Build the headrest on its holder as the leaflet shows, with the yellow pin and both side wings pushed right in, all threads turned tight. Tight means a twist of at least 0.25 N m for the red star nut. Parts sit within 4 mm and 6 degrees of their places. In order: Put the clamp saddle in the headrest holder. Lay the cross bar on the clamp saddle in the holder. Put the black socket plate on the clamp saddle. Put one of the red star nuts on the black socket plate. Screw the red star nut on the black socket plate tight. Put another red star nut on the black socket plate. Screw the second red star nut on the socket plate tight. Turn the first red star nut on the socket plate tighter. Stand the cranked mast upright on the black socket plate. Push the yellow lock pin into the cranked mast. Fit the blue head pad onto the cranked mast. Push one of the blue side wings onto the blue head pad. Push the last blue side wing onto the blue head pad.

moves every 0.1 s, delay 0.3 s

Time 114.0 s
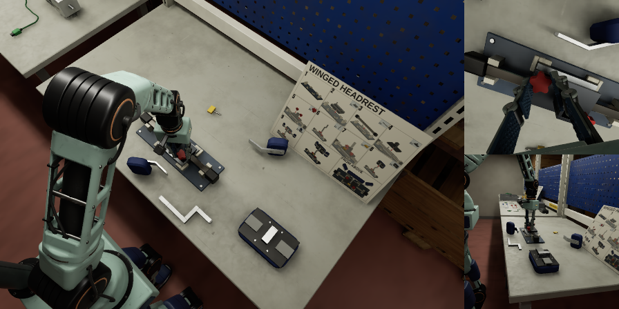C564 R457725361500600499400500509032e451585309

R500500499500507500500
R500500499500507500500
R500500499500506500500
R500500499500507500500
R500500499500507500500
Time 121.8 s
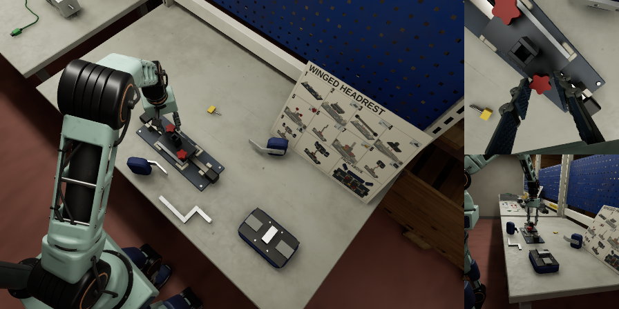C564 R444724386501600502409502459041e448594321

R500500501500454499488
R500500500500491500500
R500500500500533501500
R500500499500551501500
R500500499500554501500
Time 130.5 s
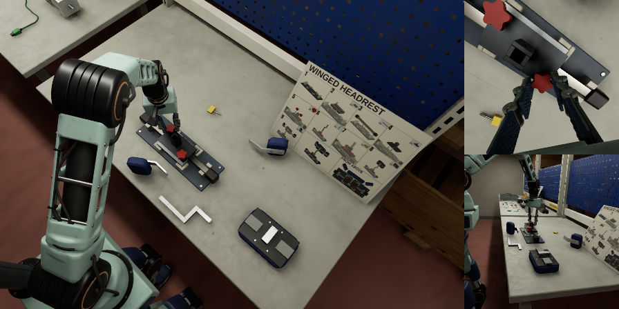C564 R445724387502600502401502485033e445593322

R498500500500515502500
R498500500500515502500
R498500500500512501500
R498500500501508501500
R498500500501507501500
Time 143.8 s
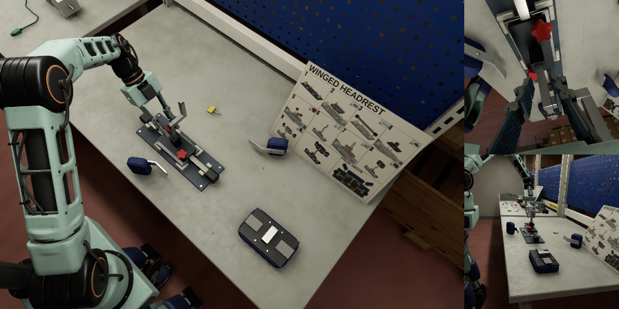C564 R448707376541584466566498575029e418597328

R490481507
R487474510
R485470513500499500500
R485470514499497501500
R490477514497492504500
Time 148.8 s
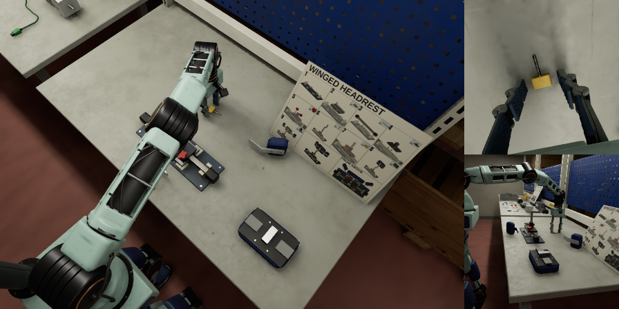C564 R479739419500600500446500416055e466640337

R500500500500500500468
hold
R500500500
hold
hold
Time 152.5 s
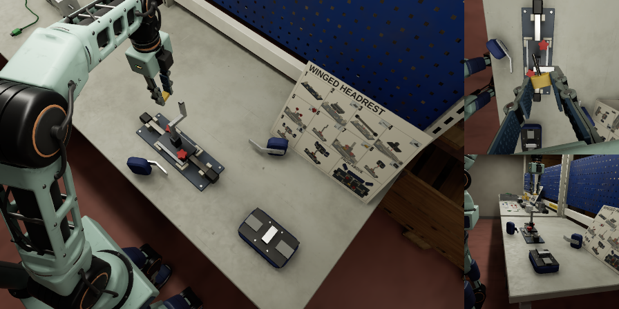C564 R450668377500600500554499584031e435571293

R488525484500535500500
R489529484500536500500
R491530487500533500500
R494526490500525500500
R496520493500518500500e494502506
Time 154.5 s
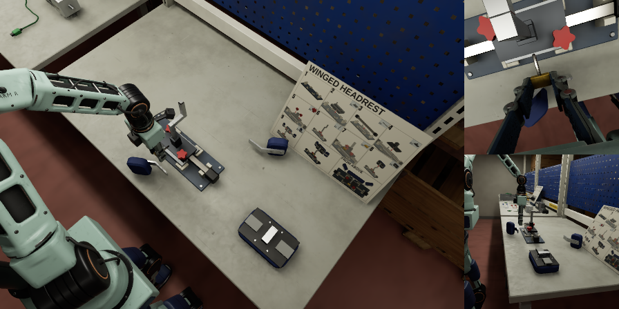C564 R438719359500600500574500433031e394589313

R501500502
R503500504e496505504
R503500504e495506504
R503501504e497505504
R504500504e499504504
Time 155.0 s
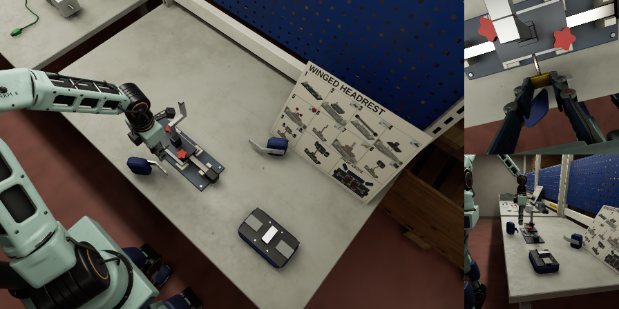C564 R438719359500600500574500433031e394589313

R504500505500499500500e499504504
R503500504e499504503
R504500504e499504503
R504500504e499504504
R504500504e499504504
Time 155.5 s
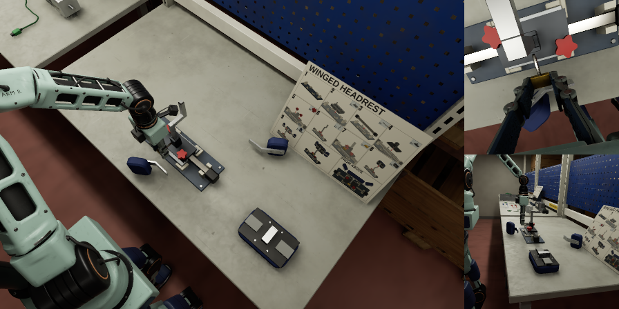C564 R440719362500600500575500434031e392592316

R504500504e499504504
R504500504e499504504
R504500504e499504504
R504500505e499504504
R503500504e499504503
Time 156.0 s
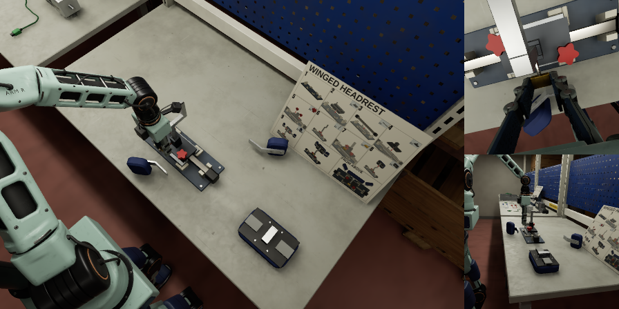C564 R443719364500600500575500434031e392594318

R503500504e499504503
R504500504
R504500505
R504500504
R504500504
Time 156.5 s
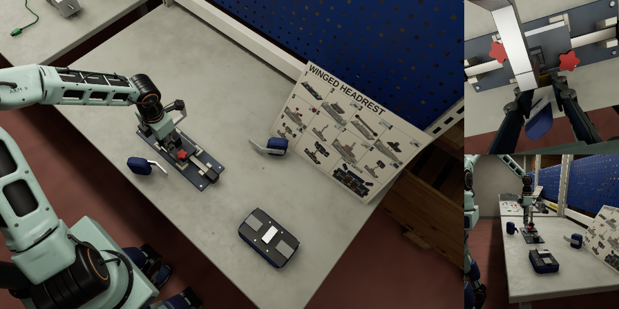C564 R444719366500600500575500434031e391596320

R503500504
R503500504
R503500503
hold
hold
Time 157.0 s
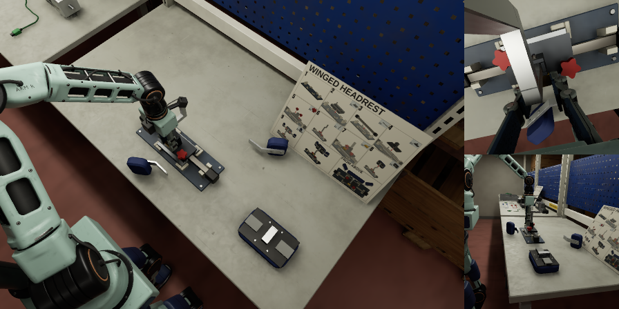C564 R446719369500600500575500434031e393598322

R500500500500500500500
hold
hold
hold
R500500500500500500511
hold
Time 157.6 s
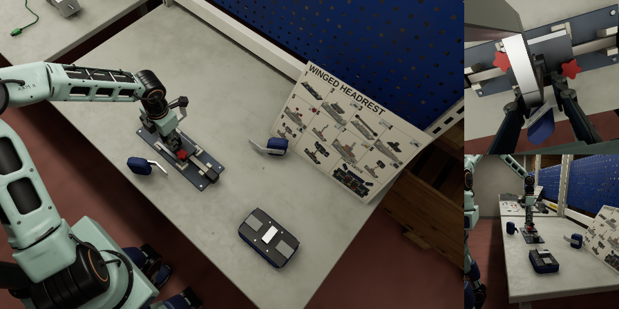C564 R447719369500600499575500434031e393598322

hold
hold
R500498500
R500493500
R500485499500498500500
R501476498499494501500
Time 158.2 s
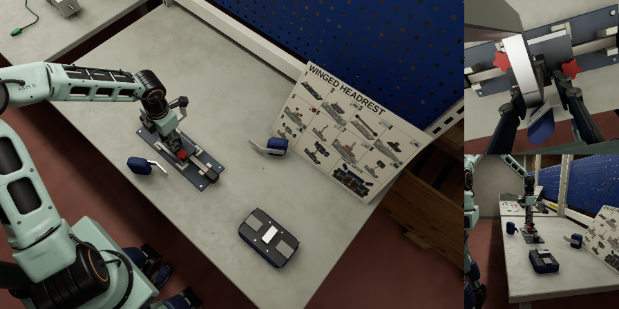C564 R447719369500600499575500434042e393598322

R503468497499488502500
R505462495498481503500
R508461493497474504500
R513464491497469505500
R517471489498467505500
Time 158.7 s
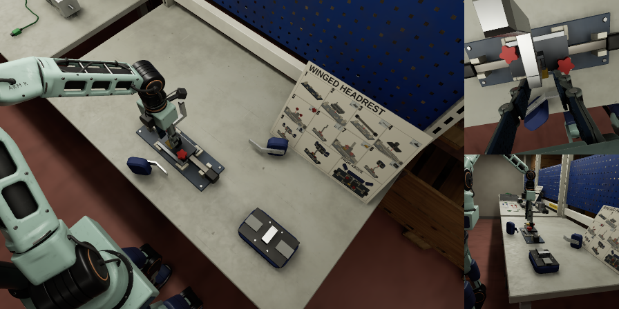C564 R447709368498600499581501442042e394592317

R521478488498466506500
R523485487498467507500
R527491485499467507500
R531497483499467508497
R534502481500467508500e528504509
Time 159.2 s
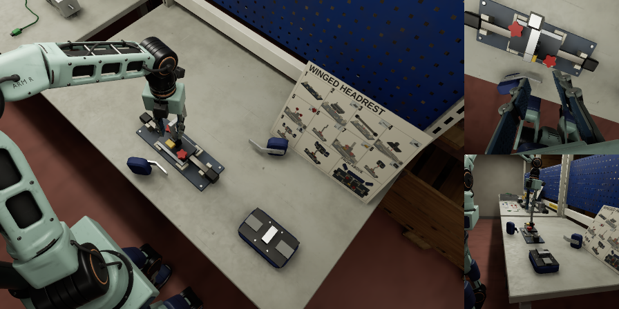C564 R456690362492599491600509502042e410582311

R536506480501467509500
R538509478501467509500
R541513475501467509500
R542516474502467510500
R542517473503468511500
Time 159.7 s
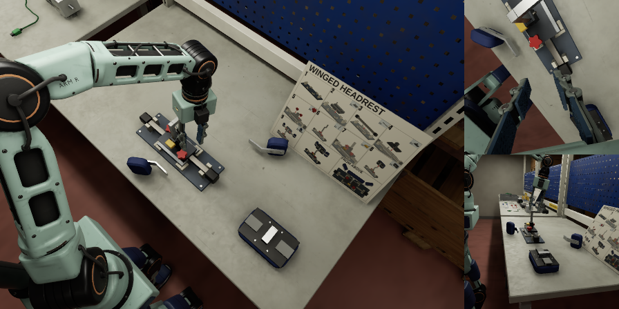C564 R474690352484597483577523560042e427584315

R543518471504468511500
R543519469504469511500
R543519467504469511500
R543518466504469511500
R542517465505469512500e540520496
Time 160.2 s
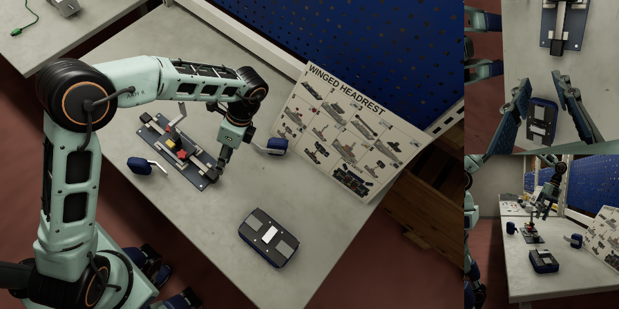C564 R498700337477594475522530593039e449591318

R540516465506470513500e539521493
R539514463506469514500
R537511464506470513500
R532508468506474512500
R525505474504479510500
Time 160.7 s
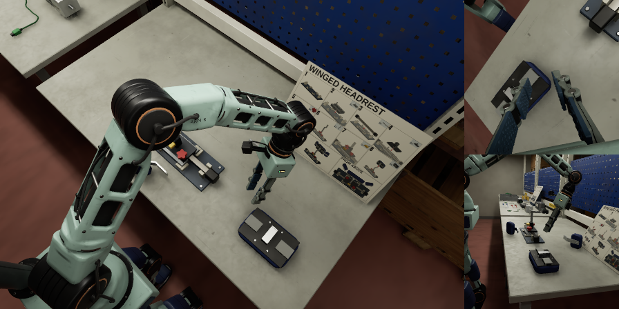C564 R519708320471591469466521592039e468600316

R517503482503485507500
R510501489502490504500
hold
R501500500500499500500
R500500500
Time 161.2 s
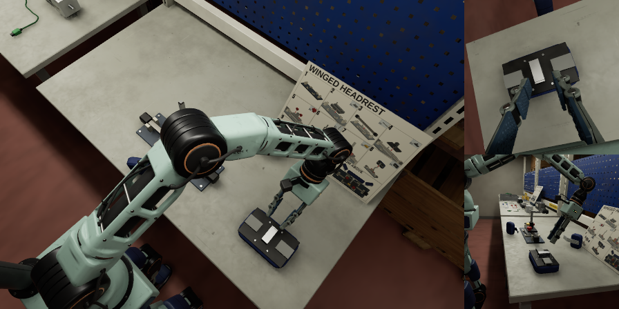C564 R535712304467587463427501568039e484609309

hold
R499502499
R497508498
R495516495
R491525491
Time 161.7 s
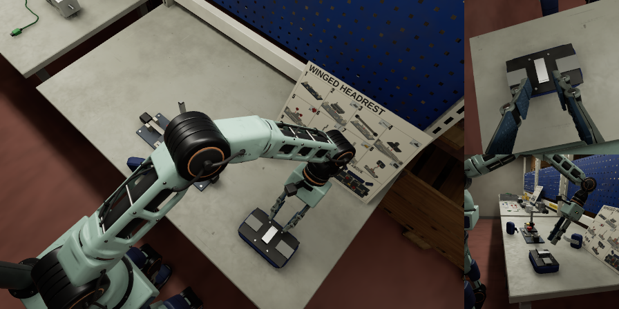C564 R536712303467587462424500565039e484610308

R490528489
R491526490
R493520492
R495512495
R498505498
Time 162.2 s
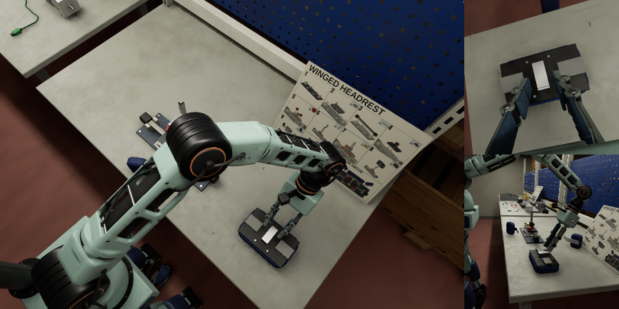C564 R532722299467587462424500566039e485611309

R499502499
hold
hold
R500500500500500499461
hold
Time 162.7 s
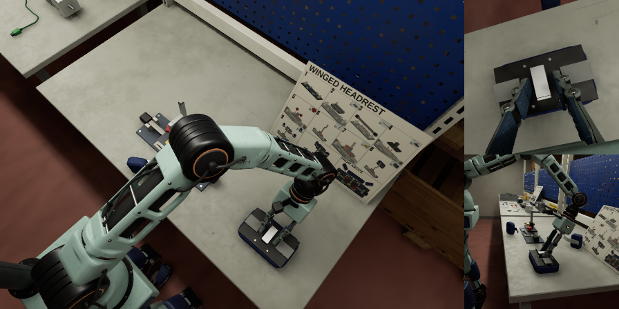C564 R530729297467587462424500566039e486613309

hold
hold
hold
hold
hold
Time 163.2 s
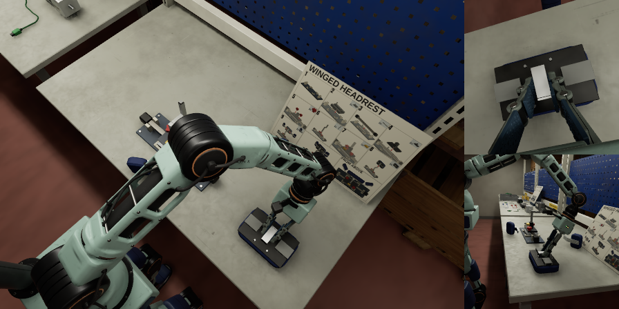C564 R530729297468587462424501565023e486612309

hold
R500494500
R500487501
R498481505501500498500
R495478512503500497500
R490478523507500494500
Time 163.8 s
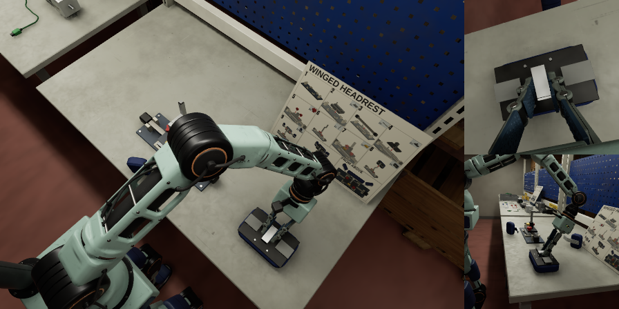C564 R530726297468587462424501566023e485611309

R486483534510500491500
R481488544513500489500e466467498
R478491551515500487500
R476490554517501485500
R476488553517501485500
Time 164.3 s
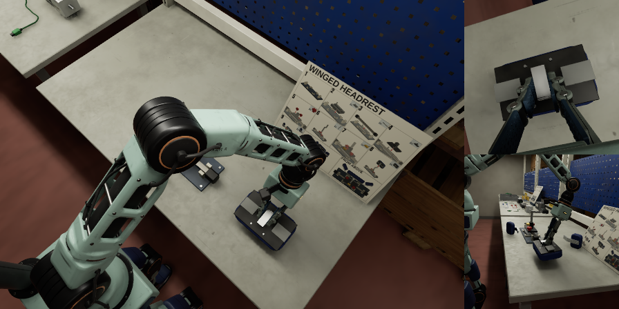C564 R524717312481595477425501566023e472595307

R476486551517500485500
R474483552518500485500
R473480548518500485500
R473477547518500484500
R472474545519500483500
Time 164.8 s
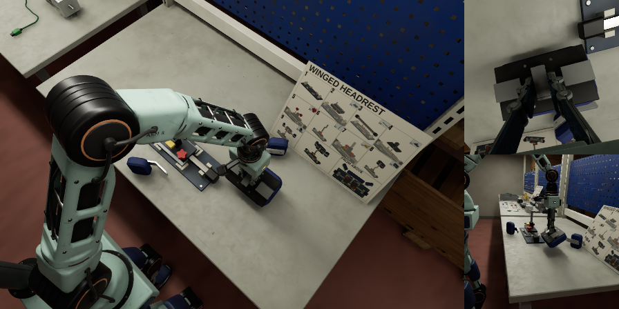C564 R511711338508599506425502566022e454581302

R471471543519500484500
R471467540520500484500
R471466536519500484500e465494492
R468465532517499485500
R465464528516500485500
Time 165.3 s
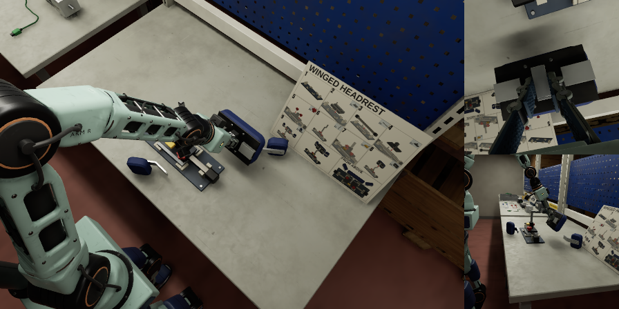C564 R494696365540581544426500567022e430571293

R460467523513500488500
R455470519510500492500
R456475514506499496500
R459480510503499498500
R468486506
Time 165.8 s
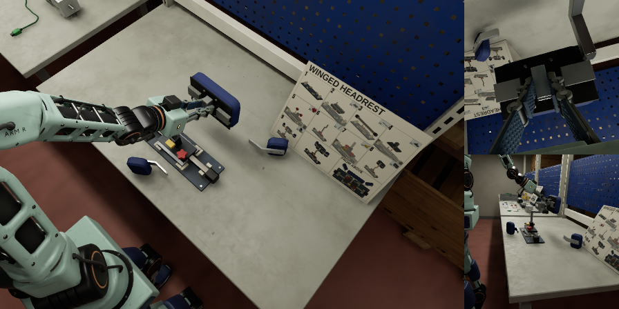C564 R476679379556556561426500568022e418569288

R479491503
R490495501
hold
R499500501500500500500
R500500500
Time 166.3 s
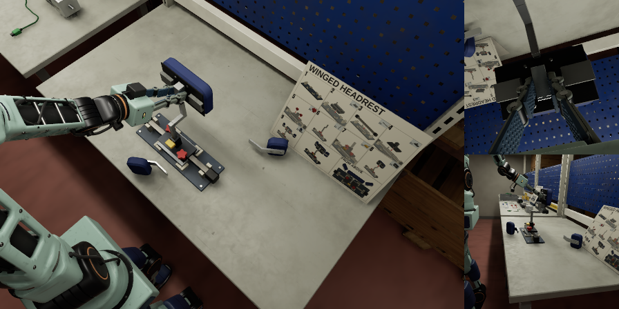C564 R458671382557552563426500567022e414567281

hold
R500499500501500499500
R500501500
R499504500
R500505499
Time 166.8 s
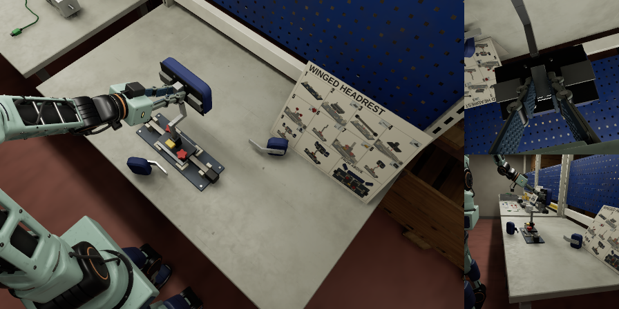C564 R458671382557552563426500567022e414567281

R500505499501499499500
R500505499
R499505499
R499505499
R500505500
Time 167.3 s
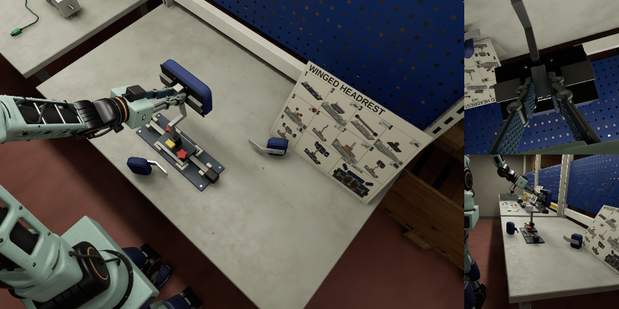C564 R458674382557551564425500566022e412568284

R500505500
R500505500
R500505499
R500505499
R500505500
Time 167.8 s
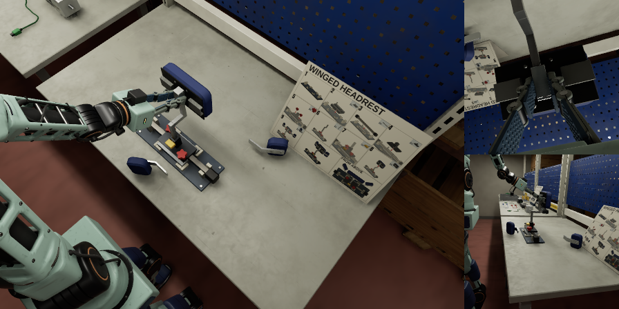C564 R458677382557551564425500566022e411569286

R500505500
R500505500
R500505499
R499505500
R499505500
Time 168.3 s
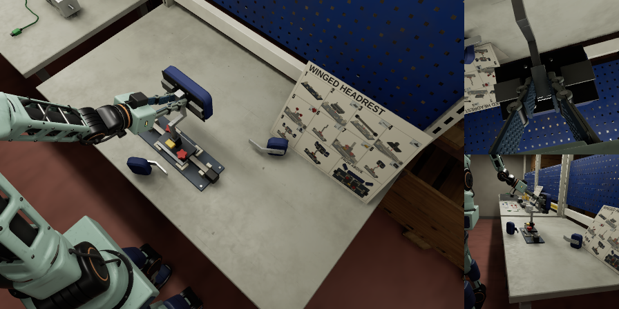C564 R458680382557551564425500567022e409571290

R500505500
R500505499
R500505499
R500505500
R500505500
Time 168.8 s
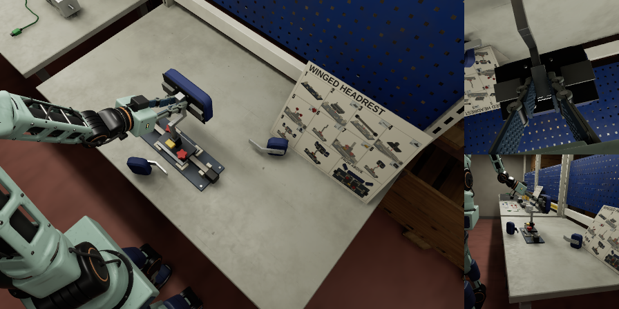C564 R458683382557551564425500566022e408572292

R500505500
R500505499
R500505499
R499505500
R499505500
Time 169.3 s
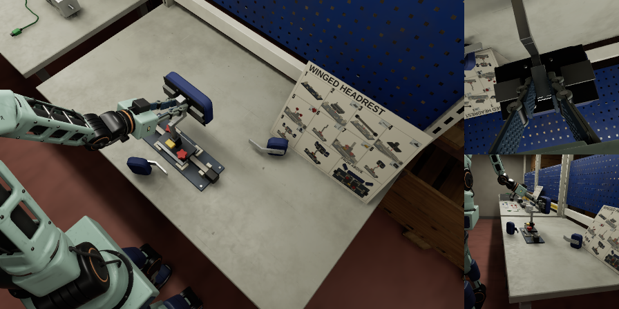C564 R458686382557551564425500567022e407574296

R500504500
hold
hold
R500500500500500500500
hold
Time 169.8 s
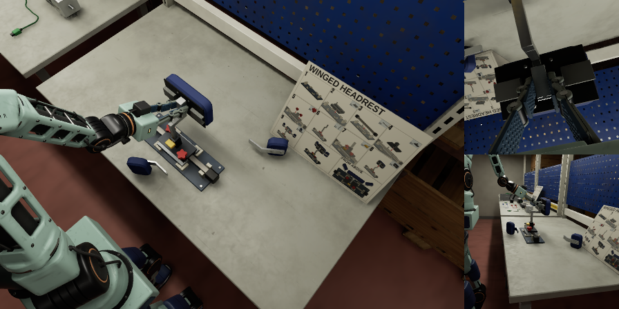C564 R458688382557551564425500566022e406575298

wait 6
R500500500500500500511
hold
hold
hold
hold
R497498497
R493494493
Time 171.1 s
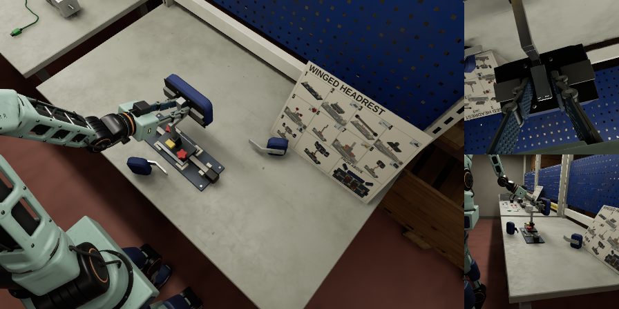C564 R458688382557551564425500566034e406575298

R488485490501500501500
R485479491501499503500
R489485494
R497495498e510496494
Re511499501
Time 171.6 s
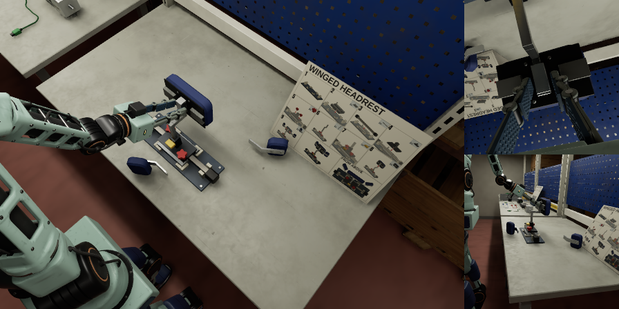C564 R455685379557551565425499566034e407572293

Re510499502
R500499500500500500503e510499501
R490492501500499505500e511495487
R476481503500498511500e513490467
R476481502500498511500e512492469
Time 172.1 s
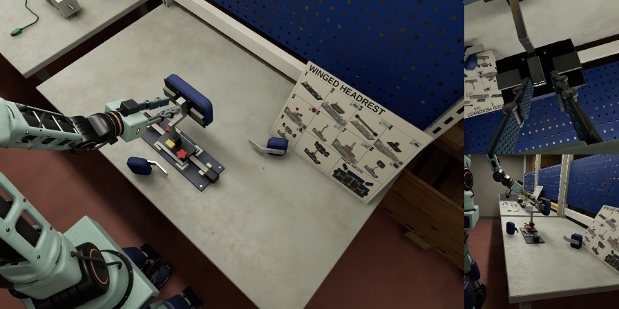C564 R452681378555552565425497566034e413569287

R488491501500499506500e508496485
Re505499498
hold
hold
R493500501500499504505e505499497
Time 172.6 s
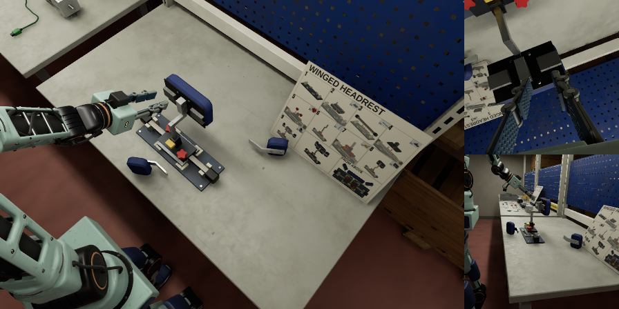C564 R444675378547558566424488564037e419566277

R475501504498498515500
R458505505496498524508
R448515501494499528500
R450524496492501529504
R459526491490502525500
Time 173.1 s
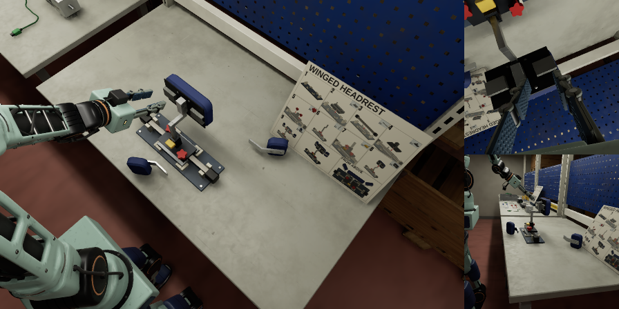C564 R437675380536566566426478563043e421565274

R467524488490503520500e509503513
R469524486489504518505
R473526481487505517500
R475526479486506516500
R479527476484508515505
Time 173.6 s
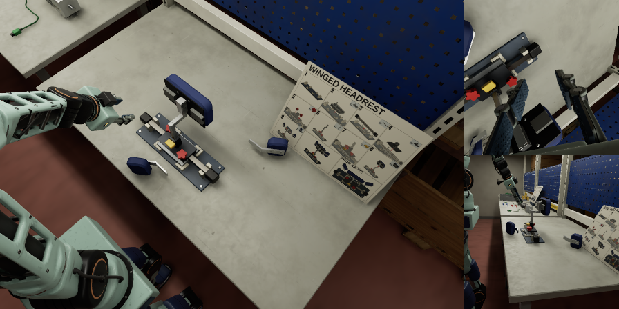C564 R416686377507584554442459570051e423566277

R484530470479512514500
R492531466476516511500e538516531
R508527470477520505500e532516527
R523522477481523500500e523515522
R533517486486523495500e515511516
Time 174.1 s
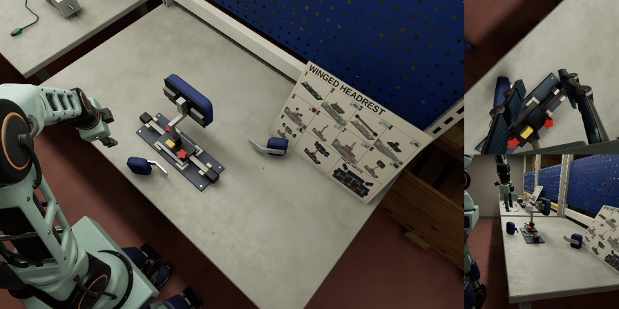C564 R403700364487595528466469589061e434570288

R535511493490520492500e509508512
R528505499495515492500e506505507
R519502502498509494500e504503503
R509500501499504496500e501502501
R503500500
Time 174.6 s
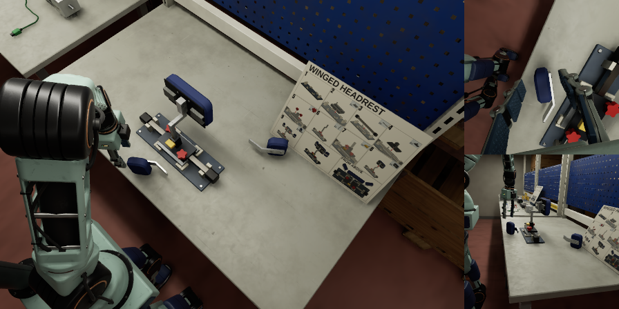C564 R415711353494600501505499600061e445576299

hold
hold
R501507499
R501516499
R500526499
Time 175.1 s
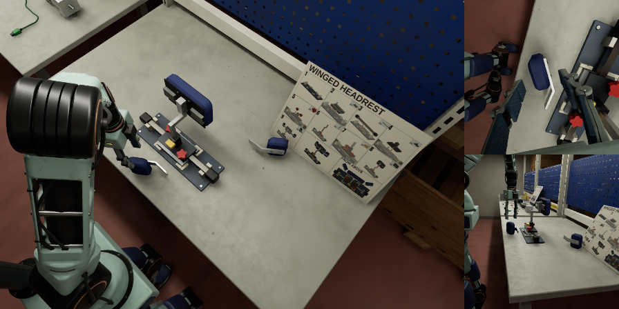C564 R420712354500600500514500599061e446578300

R500533499501499500500
R501532499
R501525499
R500516500
R500509500
